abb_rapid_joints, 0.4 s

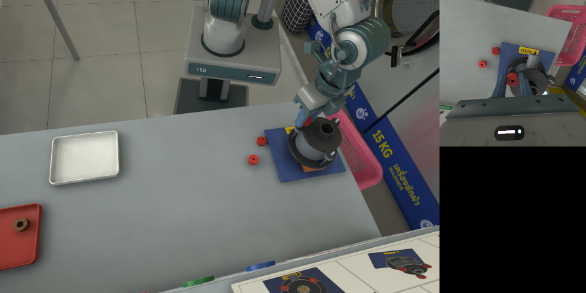R joints 12 22 47 101 -17 64 -170, 484 205 968, 0 1 -100, -52 85 1, 27. Torso joints 416. Camera 844 -38 1463, -46 7 -88, -6 99 11
MoveAbsJ [11.5,21.7,46.9,101.5,-17.0,64.1,-170.4], vmax, fine, tool0;
g_MoveTo 26.6;
Set_torso [416.0];

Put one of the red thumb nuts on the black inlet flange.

MoveAbsJ [11.2,22.5,46.5,102.6,-17.8,62.4,-169.9], vmax, fine, tool0;
g_MoveTo 0.0;
